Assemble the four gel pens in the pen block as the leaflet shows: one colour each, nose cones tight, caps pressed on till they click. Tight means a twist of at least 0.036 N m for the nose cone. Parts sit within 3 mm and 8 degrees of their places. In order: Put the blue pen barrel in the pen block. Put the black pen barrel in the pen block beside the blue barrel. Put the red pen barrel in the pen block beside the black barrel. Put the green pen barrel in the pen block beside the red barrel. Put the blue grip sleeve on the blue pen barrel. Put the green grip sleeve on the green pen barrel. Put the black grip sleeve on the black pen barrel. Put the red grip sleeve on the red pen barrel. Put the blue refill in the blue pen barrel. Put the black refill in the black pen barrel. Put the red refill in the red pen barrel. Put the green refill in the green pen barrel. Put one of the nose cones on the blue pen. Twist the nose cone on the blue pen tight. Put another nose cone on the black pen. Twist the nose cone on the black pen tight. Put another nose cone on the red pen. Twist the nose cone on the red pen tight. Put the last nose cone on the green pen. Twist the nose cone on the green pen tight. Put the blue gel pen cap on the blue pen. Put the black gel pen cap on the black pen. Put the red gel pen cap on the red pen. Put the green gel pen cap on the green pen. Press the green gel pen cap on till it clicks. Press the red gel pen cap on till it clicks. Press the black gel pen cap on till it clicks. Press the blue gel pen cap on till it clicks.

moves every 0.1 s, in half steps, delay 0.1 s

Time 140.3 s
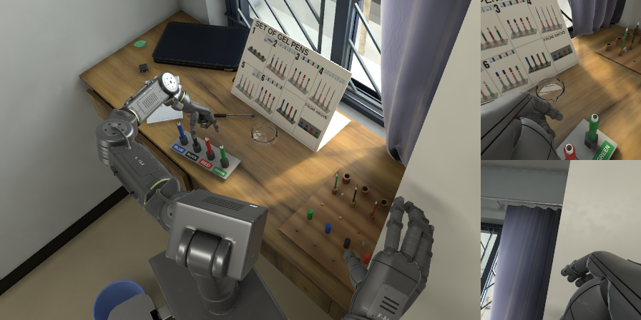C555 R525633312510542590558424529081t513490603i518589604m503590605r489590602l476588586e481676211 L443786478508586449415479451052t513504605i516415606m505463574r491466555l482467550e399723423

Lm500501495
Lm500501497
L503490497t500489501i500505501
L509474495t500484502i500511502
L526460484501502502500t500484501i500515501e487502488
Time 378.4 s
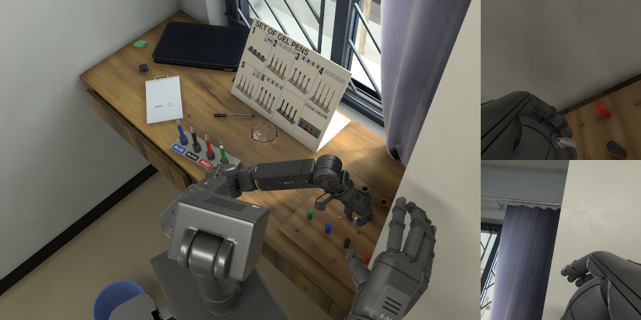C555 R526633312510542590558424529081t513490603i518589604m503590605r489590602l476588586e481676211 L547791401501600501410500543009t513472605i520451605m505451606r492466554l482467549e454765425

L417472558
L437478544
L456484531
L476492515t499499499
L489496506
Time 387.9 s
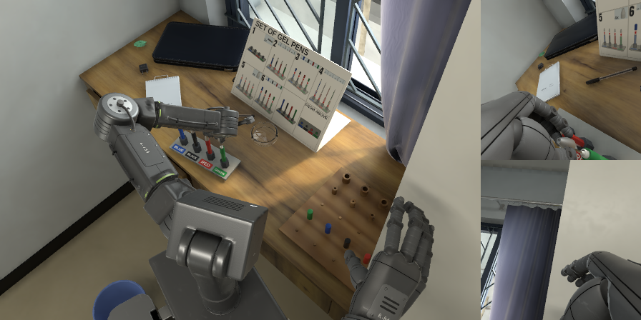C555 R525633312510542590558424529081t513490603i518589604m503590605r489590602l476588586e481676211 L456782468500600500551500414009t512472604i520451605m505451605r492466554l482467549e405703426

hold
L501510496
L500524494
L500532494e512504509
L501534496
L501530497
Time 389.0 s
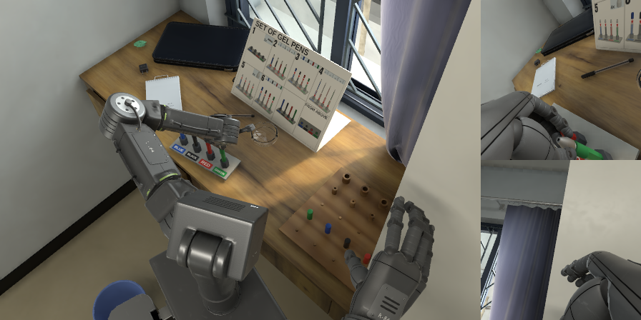C555 R525633312510542590558424529081t513490603i518589604m503590605r489590602l476588586e481676211 L456790468500600500551500414009t512472604i520451605m505451605r492466554l482467549e407706428

hold
hold
L502498499502522499500t501496499m500501499l501500499
L502498499502550499500r500500499
L499498498500584500500t501495499i500503500m500502499r500500498l500500498
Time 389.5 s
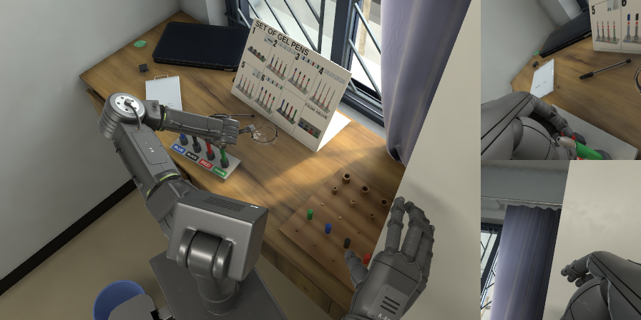C555 R525633312510542590558424529081t513490603i518589604m503590605r489590602l476588586e481676211 L456790468500600500546500411008t513472605i520451605m505451605r492466554l482467549e407705428

L499500496500608500500t500496499
L499498496500624500500
L499498496500630500500
L499498498500632500500
L499498498500632500500
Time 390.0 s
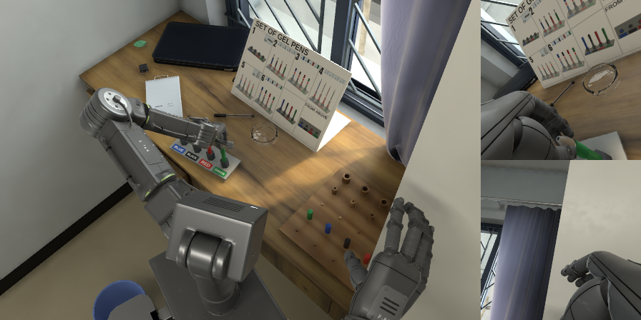C555 R525633312510542590558424529081t513490603i518589604m503590605r489590602l476588586e481676211 L456790468500600501469501405007t513471605i521451606m505451605r492466552l482467547e403694421

L499498498500634500500
L497498499500634500500
L499498498500632500500
L499500498500632500500
L499500498500632500500
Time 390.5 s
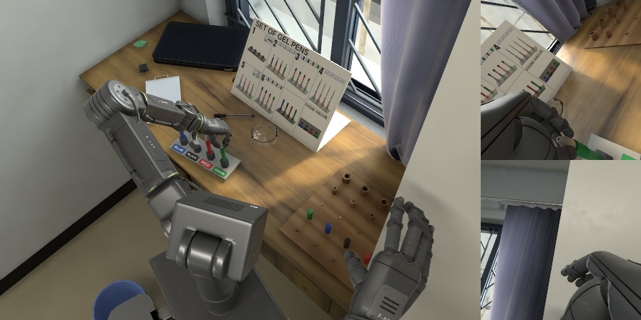C555 R525633312510542590558424529081t513490603i518589604m503590605r489590602l476588586e481676211 L456790468500600501404500471007t513471605i521451606m505451605r492466552l482467547e407690422

L499500498501632502500
L499498498499630503500e525574540
L497498499499622503500t499497499i499502499
L497500499499576503500t500499500i500501500m500501500
L497500499500518500500t500501500i500499500m500499500
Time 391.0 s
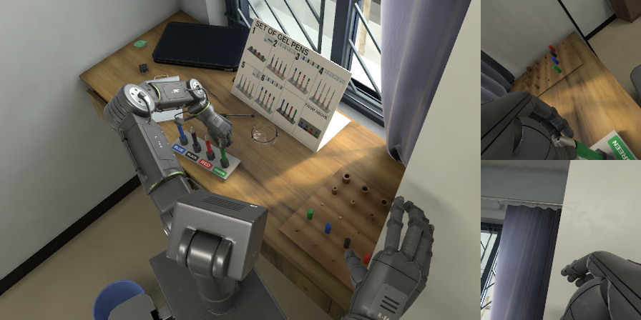C555 R525633313510542590558424529081t513490603i518589604m503590605r489590602l476588586e481676211 L456790468500600500423500563007t513471605i520451606m505451605r492466552l482467547e413704431

L501498497500454500500t500501500i500498500m500498500
L501498496500410500500t500502500i500498500m500497500
L501496496500384500500t500503500i500497500m500497500
L499498498500374500500t500505500i500493500m500495500r500500501
L497498499499370498500i500495500r500500502l500500501
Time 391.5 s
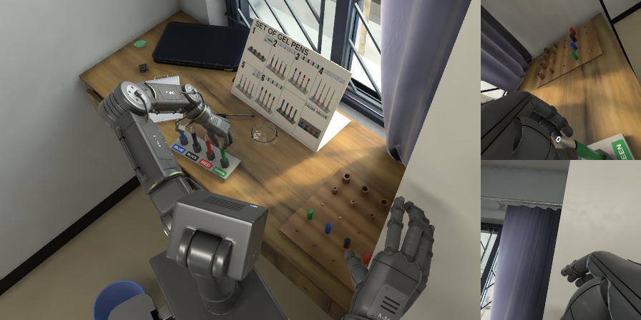C555 R525633312510542590558424529081t513490603i518589604m503590605r489590602l476588586e481676211 L456790468500600501401500513015t513475605i520447606m505447605r492466552l482467547e411694427

L497498499499370498500
L499498496500372500500r500500502l500500501
L499498496500372500500l500500501
L498500494500374500500t499500500l500500501e465514479
L499500496500374500500l501500502
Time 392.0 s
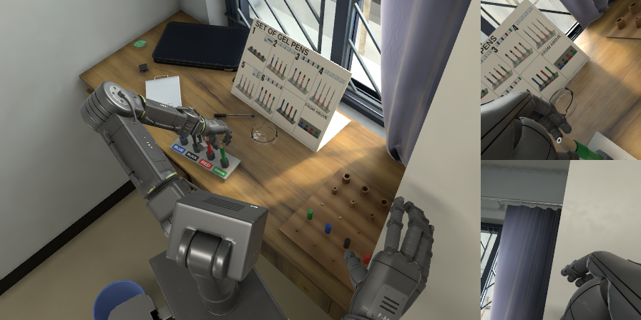C555 R525633312510542590558424529081t513490603i518589604m503590605r489590602l476588586e481676211 L456790468501600500431500428020t513477605i521444606m505445605r492466555l482467549e403690420

L501498497500374500500
L504498499500372500500t500496500i499505500m500503500
L504498499501372502500t500494500i499507500m500505500
L504498499501380502500i500508499m500505500
L504498499501414502500t500495500i500508499m500505500
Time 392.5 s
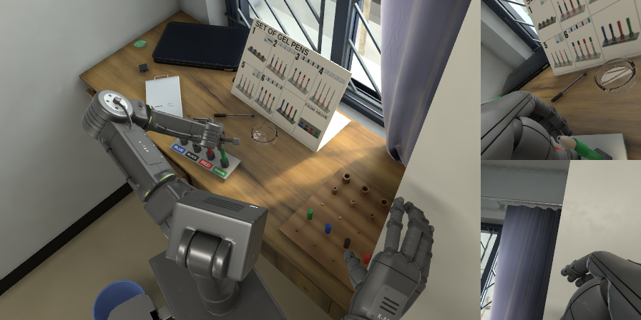C555 R525633312510542590558424529081t513490603i518589604m503590605r489590602l476588586e481676211 L456790468501600500516500401011t512473605i520450606m505449605r492466555l483467550e403699424

Lt500495500m500505500
Lt500500499i500501500m500506500
Lt501500499m500504499
Lt501493498i499504499m500501499l500500499
Lr500500498l500500498
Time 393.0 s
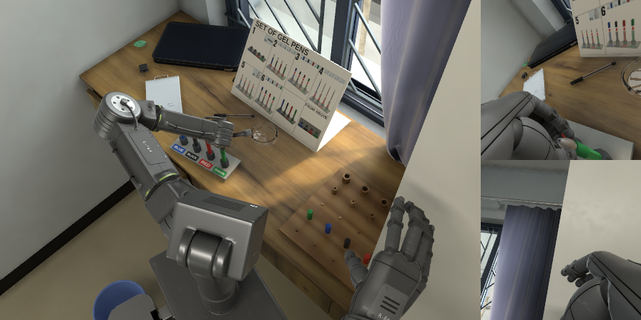C555 R525633312510542590558424529081t513490603i518589604m503590605r489590602l476588586e481676211 L456790468500600500535500406008t512473605i521452606m505454606r492466555l483467550e405703426

L502498499500512500500
L501498497500532500500m500502499r499500498l500500498
L499498498500562500500
L499498498500590500500r500500499
L499498498500610500500
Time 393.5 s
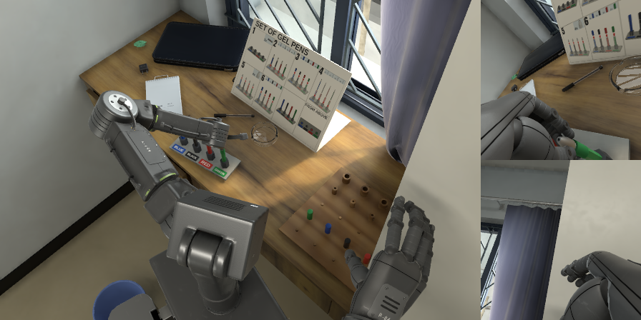C555 R525633312510542590558424529081t513490603i518589604m503590605r489590602l476588586e481676211 L456790468500600500514500401006t512471605i521453606m505452606r491466553l482467548e404700425

L499500496502620499500
L499498496502624499500
L499498498500624500500
L499498498500624500500
L500498500500624500500
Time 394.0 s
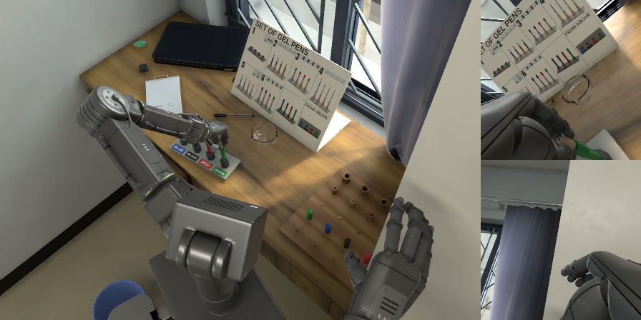C555 R525633312510542590558424529081t513490603i518589604m503590605r489590602l476588586e481676211 L456790468500600500435500424006t512471605i521453606m505452606r492466552l482467548e402691420

L499498498500624500500
L499500498500624500500
L499500498500624500500e528542537
L499500498500624500500
L499500498499624503500
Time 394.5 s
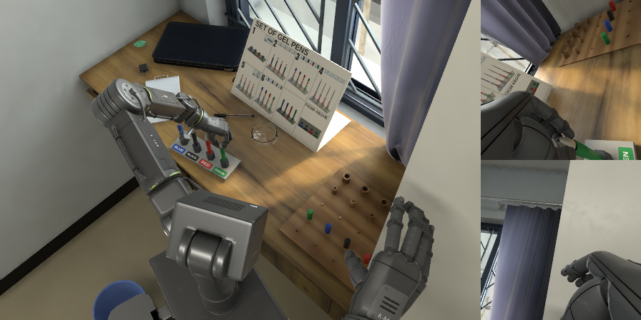C555 R525633312510542590558424529081t513490603i518589604m503590605r489590602l476588586e481676211 L456790468501600501400501505006t512471605i521453606m505452606r492466552l482467548e410692425

L499500498499622503500
L497500499499594503500t501497499i499502499m500501499
L497498499498544501500t500501500i500501500m500501500
L499498498500482500500i500499500m500499500
L501498496500430500500t500502500i500498500m500498500
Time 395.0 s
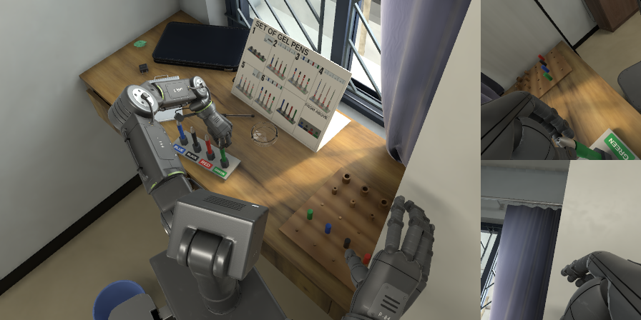C555 R526633313510542590558424529081t513490603i518589604m503590605r489590602l476588586e481676211 L456790468500600500422500562008t512473605i521452606m506452606r492466552l482467548e414703431

L501498496500394500500t500502500i500497500m500497500
L499498496500378500500t500503500i500497500m500497500
L499498496500372500500t500505500i500492500m500494500r500500501l500500501
L499498496500370500500t500503500i499494499r500500502
L499498496500370500500l500500501
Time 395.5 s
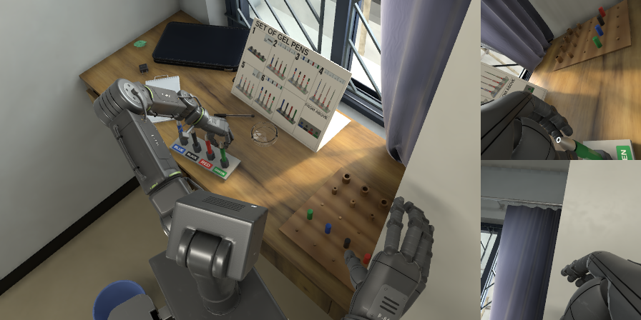C555 R525633312510542590558424529081t513490603i518589604m503590605r489590602l476588586e481676211 L456790468500600500401500484020t512477605i520445606m506445606r492466553l482467548e409691425

L499498496500372500500t501500500i500499500r500500502l500500501
L499500496500374500500l500500501
L499500496500374500500i500501500l500500501e459528481
L499500498500374500500
L502498499500372500500
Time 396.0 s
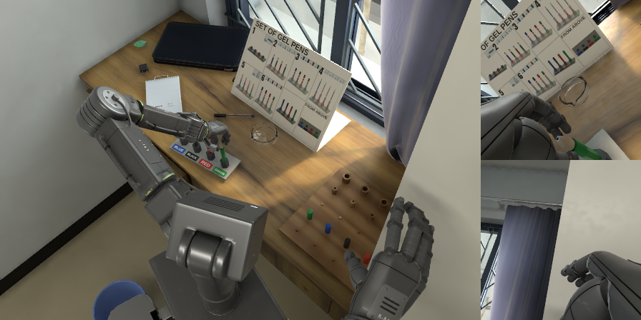C555 R525633312510542590558424529081t513490603i518589604m503590605r489590602l476588586e481676211 L456790468501600500445500416021t513477605i520444606m506444606r492466555l482467549e402691420

L502498499503372501500t500494500i500506500m500506500
L504498499501372502500
L504496499501396502500t500494500i500506500m500506500
L504498499501436502500t500494500i500507500m500506500
Lt500494500i500505500m500506500
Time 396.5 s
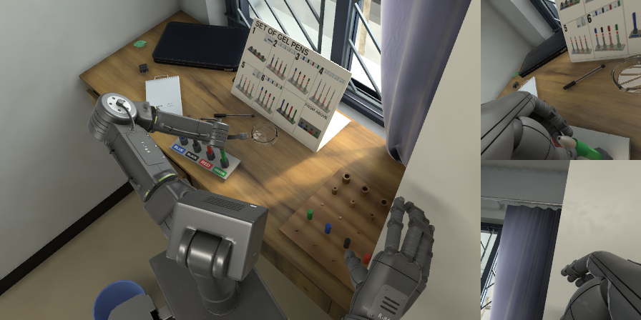C555 R525633312510542590558424529081t513490603i518589604m503590605r489590602l476588586e481676211 L456790467501600499528499404009t513472605i520450606m506450606r492466555l482467550e403702424

Lt500499499i500501499m500506499
Lt501493498i499504498m500502498
Lr500500498l501500499
Lt501493498l501500498
Lr500500498
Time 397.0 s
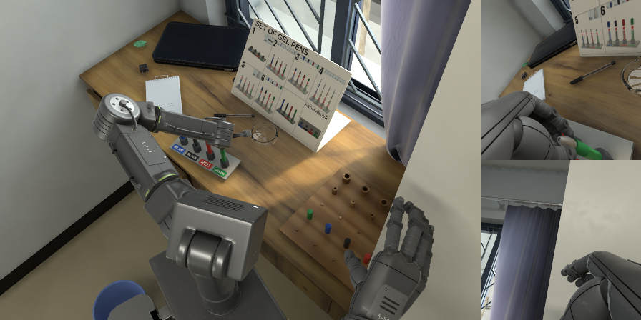C555 R525633312510542590558424529081t513490603i518589604m503590605r489590602l476588586e481676211 L456790467500600500535500406006t512471605i521452606m506452605r492466554l482467549e405704426

L502498499500502500500
L502498499500520500500
L500498500502546499500
L499498498502578499500r500499499l500500499
L499498498500602500500
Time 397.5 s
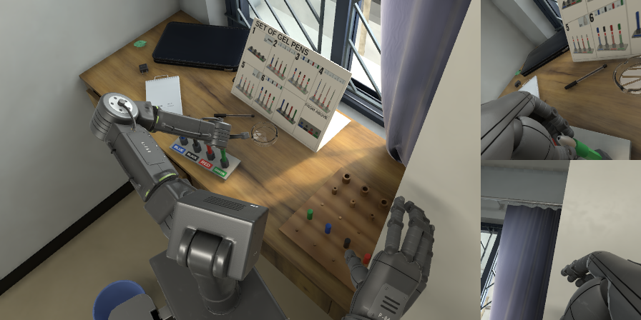C555 R525633312510542590558424529081t513490603i518589604m503590605r489590602l476588586e481676211 L456790468500600501514500401006t512471605i521452606m506452605r492466553l483467548e403700424

L499498496500616500500
L499498496500622500500
L499498498500624500500
L499498498500624500500
L500498500500624500500
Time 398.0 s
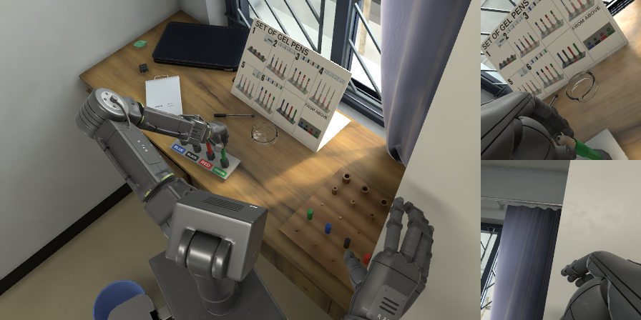C555 R525633312510542590558424529081t513490603i518589604m503590605r489590602l476588586e481676211 L456791468500600500434500424006t512471605i521452606m506452605r492465552l482467547e403691420

L500498500500624500500
L499498498500624500500e538514533
L499498498500624500500
L499498496500624500500
L499500496498622501500
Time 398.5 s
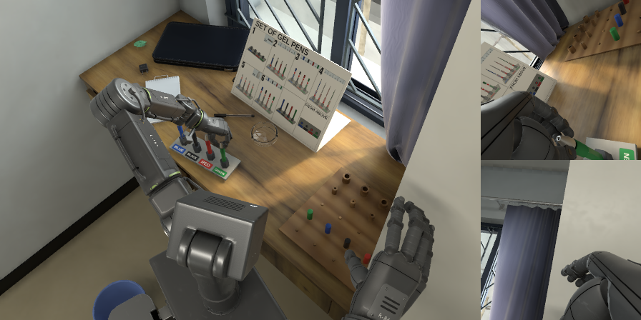C555 R525633312510542590558424529081t513490603i518589604m503590605r489590602l476588586e481676211 L456790468500600501400500505006t512471605i521452606m506452605r492465552l482467547e411693426

L499500498498622501500
L499500498499614503500t501495499i499503499
L497500499499570503500t500498500i500501500m500501500
L499498496501514502500t500501500i500499500m500499500
L501498496500452500500t500501500i500499500m500498500
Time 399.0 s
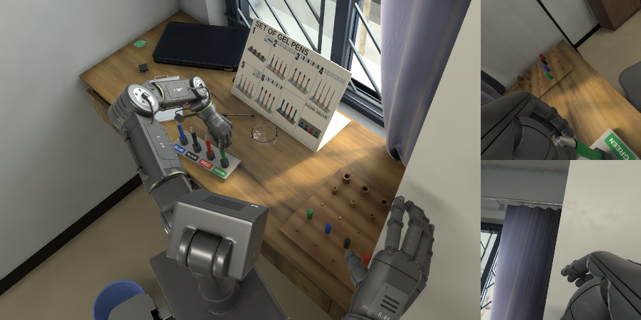C555 R526633313510542590558424529081t513490603i518589604m503590605r489590602l476588586e481676211 L456791468500600500423500564008t512472605i521451606m506452606r492465552l482467547e414703432

L501498496499410498500t500502500i500498500m500498500
L499498496499384498500t500503500i500497500m500497500
L497498497500374500500t500505500i500494500m500494500r500500501l500500501
L497498497500372500500r500500502
L497498497500372500500t500502499i499497499l500500501
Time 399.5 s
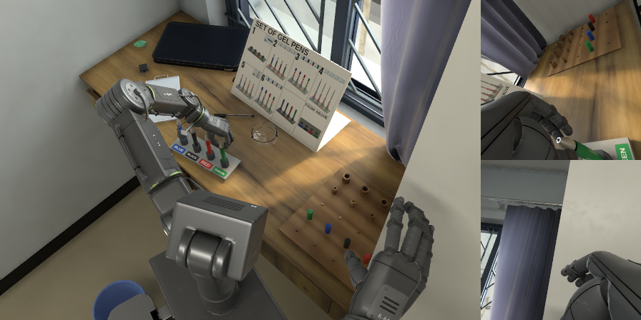C555 R525633312510542590558424529081t513490603i518589604m503590605r489590602l476588586e481676211 L456790468500600501400500494018t512477605i521445606m506446605r492465553l482467548e410692426

L499498496500372500500l500500501
L499498496500372500500r499500501l500500501
L499498496500372500500l500500501e452524473
L501498496500372500500l500500501
L501498497500374500500m499500500r500501501l500500501
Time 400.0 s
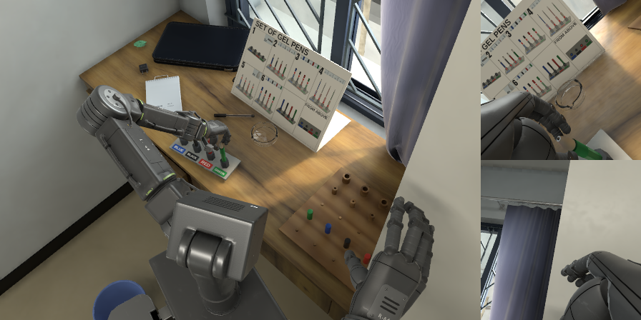C555 R525633312510542590558424529081t513490603i518589604m503590605r489590602l476588586e481676211 L456790468500600500446500416020t512477604i520444605m506445605r491465554l482467549e401692419

L504498499500374500500t500498500i500502500m499503500
L504498499500374500500t500496500i500504500m500506500
L504498501501380502500t500496500
L504498499501414502500t500496500i500504500m500506499
Lt500496500i500504500m500506499
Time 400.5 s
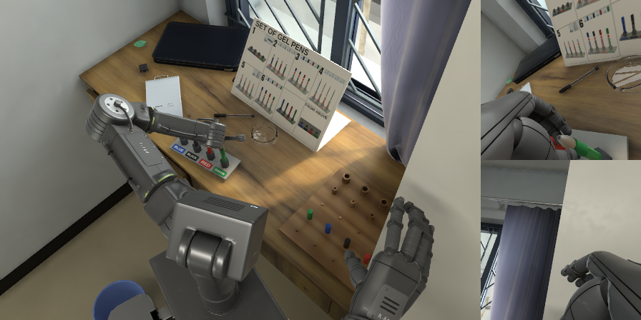C555 R525633312510542590558424529081t513490603i518589604m503590605r489590602l476588586e481676211 L456790467501600499528499404011t512473604i520448605m506451605r491466555l482467550e403703425

L502498499503484501500t500496500i500504500m500505500
Lt500501500m500499500
Lt501496499i500501500m500501499r500500499
Lr500500498l501500499
L502500499500504500500t501494498i500501499m500503499l501500498
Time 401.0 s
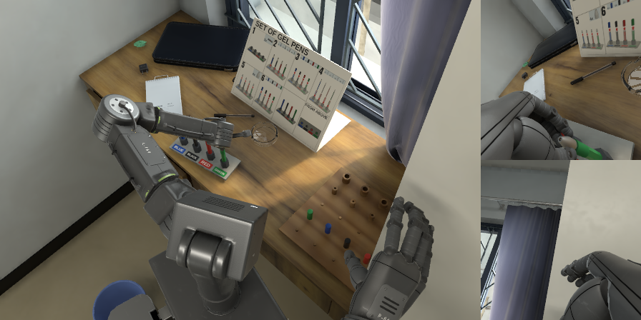C555 R525633312510542590558424529081t513490603i518589604m503590605r489590602l476588586e481676211 L456790467500600500535500406007t512472604i520450606m506453605r491466554l482467549e404704426

L502500499500522500500t501496499i499502499r500500498
L500498500500546500500i499503499r500499498l500500498
L500498500500576500500
L499498498500600500500
L499498498500616500500
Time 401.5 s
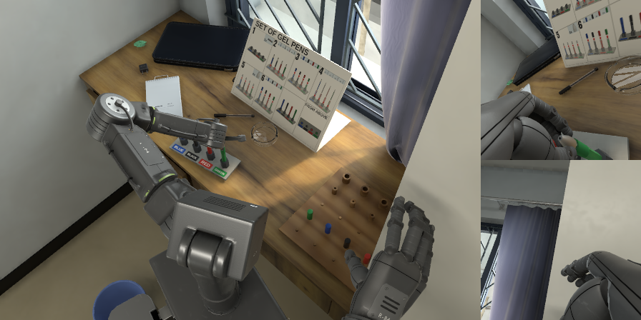C555 R525633312510542590558424529081t513490603i518589604m503590605r489590602l476588586e481676211 L456790468500600500499500400007t513472604i520450605m506454605r492466552l482467547e402699422

L499500496500622500500
L499498498500624500500
L499498498502624499500
L500498500502626499500t499496499m499500500
L500498500502624499500
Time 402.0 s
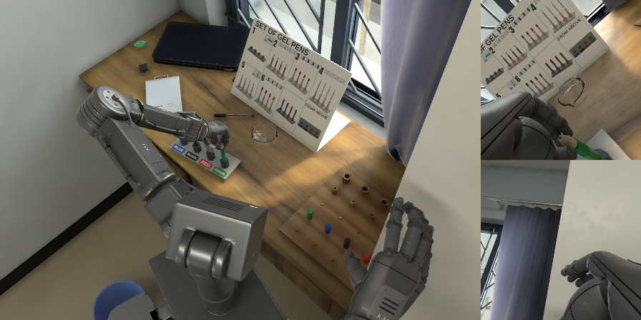C555 R525633312510542590558424529081t513490603i518589604m503590605r489590602l476588586e481676211 L456790468500600500428500430007t513472604i520450605m506454605r492466552l482467547e402691420

L499500498500624500500e545508537
L499500498498624501500
L499500496498624501500
L499500496499622503500
L499498496499622503500
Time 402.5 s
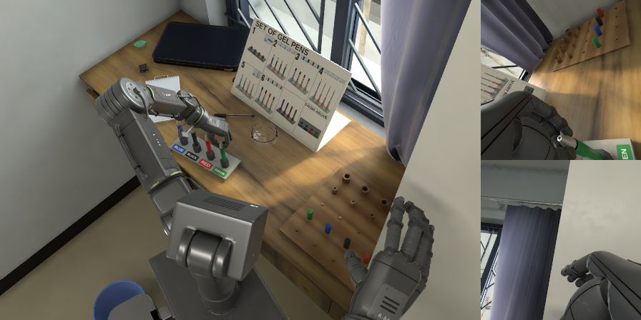C555 R525633312510542590558424529081t513490603i518589604m503590605r489590602l476588586e481676211 L456791468501600501403500523007t512471604i520450605m505454605r492466552l482467547e413695428

L499498498499614503500t500497499i500502499
L497500499498570501500t500499500i500501500
L499500498500514500500t500501500i500499500m500499500
L499498496500452500500t500502500i500499500m500498500
L500496494500410500500t500502500i500498500m500497500
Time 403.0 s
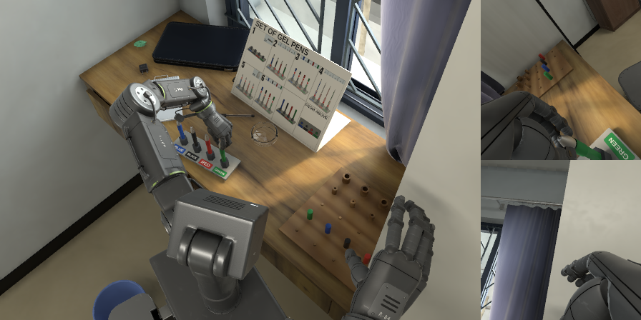C555 R526633313510542590558424529081t513490603i518589604m503590605r489590602l476588586e481676211 L456791468500600500422500562008t512472604i520449606m505453605r492466552l482467547e415703432

L499496496500384500500t500503500i500497500m500497500
L499498496500374500500t500504500i500495500m500493500r500500501l500500501
L499498496500372500500i500497500r500500502
L497498497500372500500l500500501
L497498497500372500500r500500502l500500501
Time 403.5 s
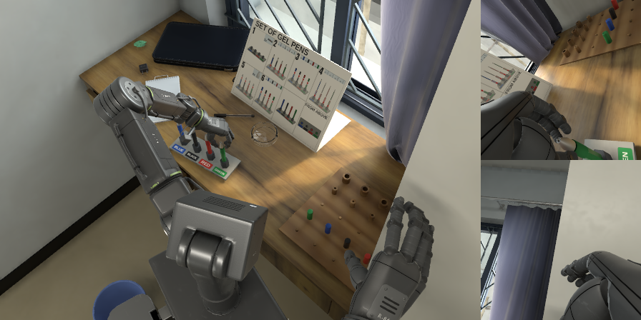C555 R525633312510542590558424529081t513490603i518589604m503590605r489590602l476588586e481676211 L456790468500600500403500475019t512477604i520445605m505445605r492466553l482467548e410689424

L497500497500372500500m501499500l500500501
L499500496500374500500l500500501e442536470
L501500496500374500500r500501501l501500501
L503498497500374500500
L504498499500372500500t500497500i500503500m500502500l501500501
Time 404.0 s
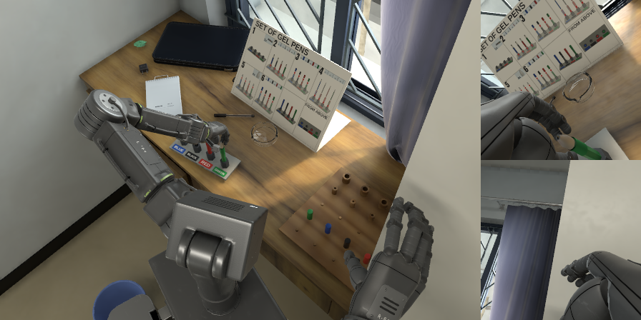C555 R525633312510542590558424529081t513490603i518589604m503590605r489590602l476588586e481676211 L456791467501600500462500408020t512477604i520445605m506445605r492466555l482467549e399695419

L504498501501372502500t500495500i500506500m500504500l500500501
L504498501503380501500m500504500
L504498499503414501500t500495500i500506500m500504500
L504496501503454501500t500496500i500506500m500504500
L503498501t500495500m500504500
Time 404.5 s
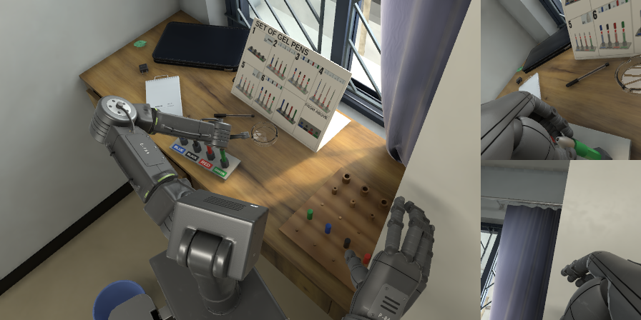C555 R525633313510542590558424529081t513490603i518589604m503590605r489590602l476588586e481676211 L456791467501600500532500405009t512472605i520451606m506449605r492467555l482467550e403704425

Lt501500500i499500499
Lt501495498i499503498m500501499r500499499l500500499
Li499503499r500500498l500500498
L502498499500504500500r500500498
L502498499500522500500r500500498l500500498
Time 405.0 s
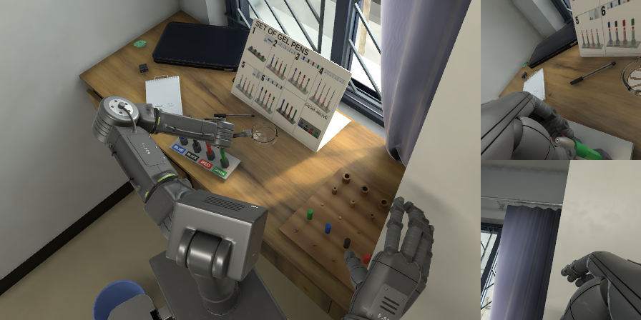C555 R525633312510542590558424529081t513490603i518589604m503590605r489590602l476588586e481676211 L456791468500600500535500406007t512471604i520452606m506450605r492466554l482467549e404706426

L499498498500546500500
L499498498500576500500
L499498496500600500500
L499498496500616500500
L499498498502624499500
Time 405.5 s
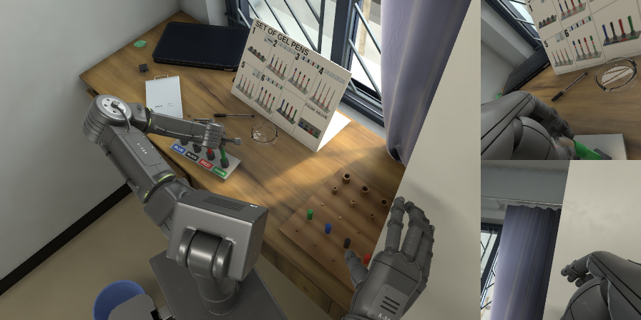C555 R525633312510542590558424529081t513490603i518589604m503590605r489590602l476588586e481676211 L456791468500600500491500400007t512471604i520453606m506450605r492466553l482467547e401700422

L497498499502626499500
L499498498502626499500
L500498500500624500500
L500498500500624500500
L500498500500624500500e554502538
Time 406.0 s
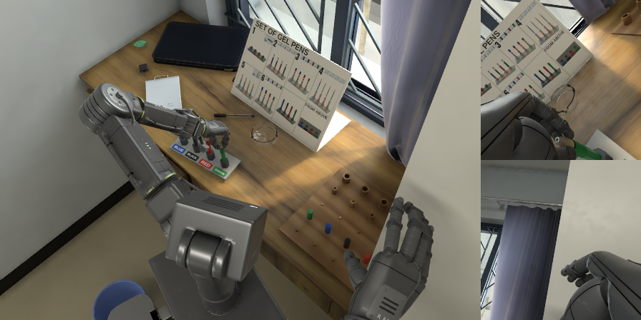C555 R525633312510542590558424529081t513490603i518589604m503590605r489590602l476588586e481676211 L456791468500600501412500452007t512471604i520453606m506450605r492466553l482467547e407689422

L501498497500624500500
L499500498498624501500
L497500499499624503500
L497500499499624503500
L497500499501614502500t500497499i500502499r500499499
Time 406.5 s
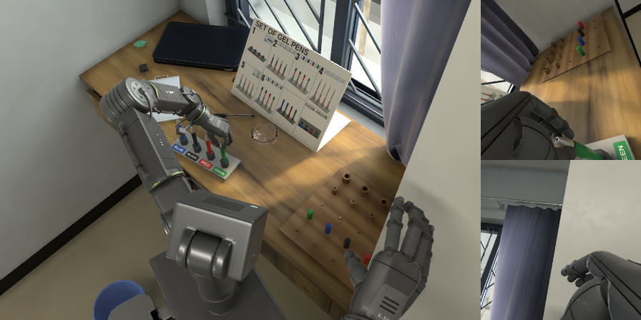C555 R525633312510542590558424529081t513490603i518589604m503590605r489590602l476588586e481676211 L456791468500600501405500531007t512471604i520453606m506450605r492466553l482467547e414694429

L497500499500570500500t500499500i500501500m500501500r500500499
L499498498500514500500t500501500i500499500m500499500r500501500
L501498496500454500500t500501500i500499500m500498500r500500501
L501498496500410500500t500502500i500498500m500497500
L501498496500384500500t500502500i500497500m500497500
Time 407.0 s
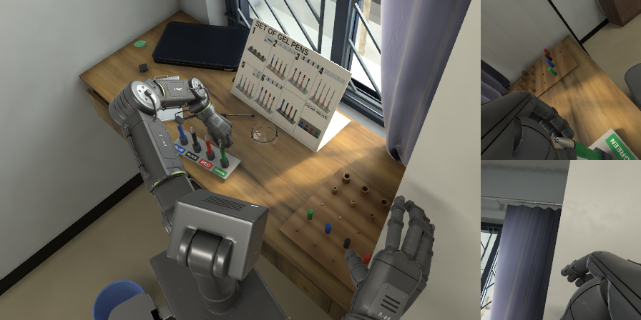C555 R525633313510542590558424529081t513490603i518589604m503590605r489590602l476588586e481676211 L456791468500600501415500553010t512473604i521452606m506449605r492466553l482467547e416701432

L499498496500374500500t500505500i499493500m500496500
L497498497500372500500t500503500i499493499r500500501l500500501
L497498497499372498500i500495499r500500502
L497498497499372498500i500498500l500500501
L499498496500372500500l501500501
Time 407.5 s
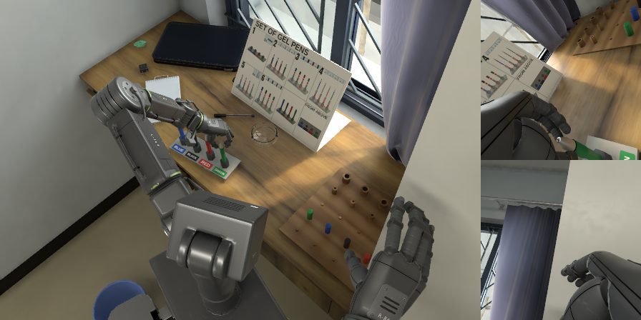C555 R525633312510542590558424529081t513490603i518589604m503590605r489590602l476588586e481676211 L456791468501600501409501458020t512476604i520444605m506444605r492466554l482467548e408689423

L499500496498372501500i500501500r500500501l501500502e435540466
L501500496498374501500
L503498497500374500500
L504496501503374501500t500497500i500503500m500503500
L504496501503372501500t500495500i500505500m500505500
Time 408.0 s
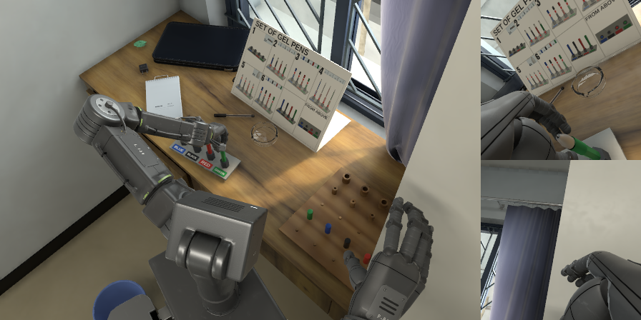C555 R525633312510542590558424529081t513490603i518589604m503590605r489590602l476588586e481676211 L456791467501600499479499402018t512476604i520445605m506445605r492466555l482467550e398699419

L505498502503380501500i500505500
L504498501501414502500t500495500i500505500m500505500
L504498501501454502500t500496500i500505500m500505500
Lt500499500i500506500m500505500
Lt501497499i499502499m499501499
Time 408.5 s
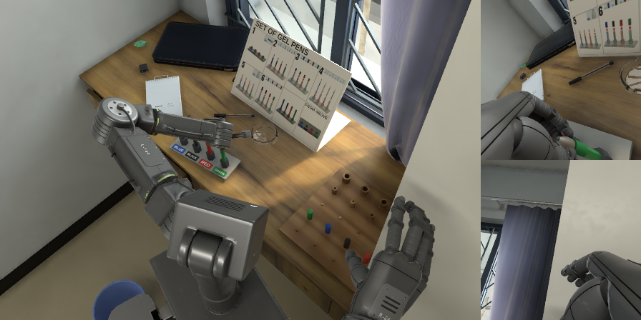C555 R525633313510542590558424529081t513490603i518589604m503590605r489590602l476588586e481676211 L456791467500600500535500406008t512472605i520452606m506451606r492466555l482467550e403707425

L500498500t501495498r500500498l500500498
hold
L500498500502504499500r500500497l500500498
L502498499502522499500l500500498
L501500497500546500500
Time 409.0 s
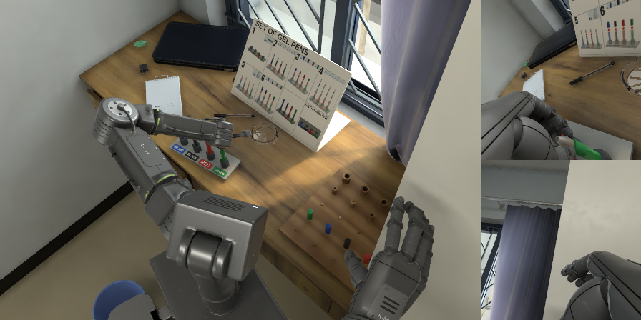C555 R525633312510542590558424529081t513490603i518589604m503590605r489590602l476588586e481676211 L456791468500600500534500406008t512471604i520450605m505450605r492466553l482467548e403707425

L499498498500576500500
L499498498500600500500
L499498498500616500500
L499498498500622500500
L497498499502624499500t499497499i500503499
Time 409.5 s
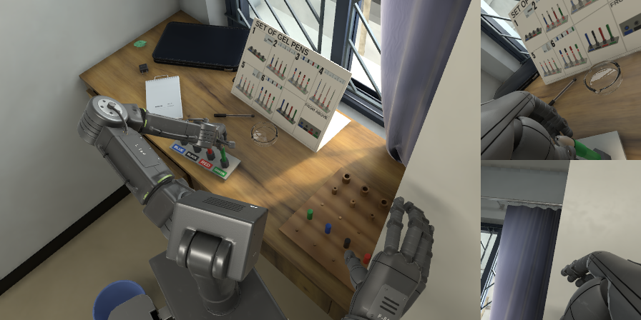C555 R525633312510542590558424529081t513490603i518589604m503590605r489590602l476588586e481676211 L456791468500600500465500406007t513471604i520450605m505451605r492466552l482467547e399697419

L499496498502624499500
L500496500502626499500
L502496499500626500500e572470540
L502498499500626500500
L499500498498624501500
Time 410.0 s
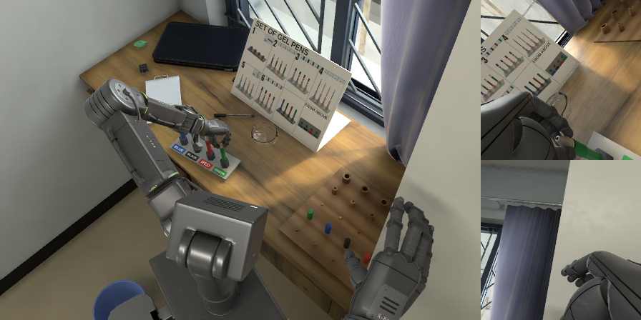C555 R525633312510542590558424529081t513490603i518589604m503590605r489590602l476588586e481676211 L456791468500600501405501469007t512471604i520451605m505451605r492466552l482467547e410689424

L497500497498624501500
L497500497498622501500
L499500498498622501500
L499500498501614502500t500498500
L497498499501570502500t500499500i500501500
